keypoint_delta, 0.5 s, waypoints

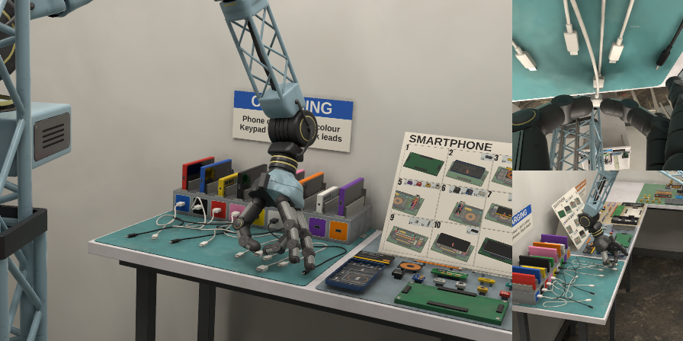R 33 455 1410, -21 87 -45, 83 -9 -55, 8, tips 0 -18 158, 30 100 174, 0 13 160, -30 97 176. Camera 495, 1 20 98, 100 -5 0

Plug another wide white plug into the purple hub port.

R505502497507499495493501504t500504498i500498501m500494497r500500500
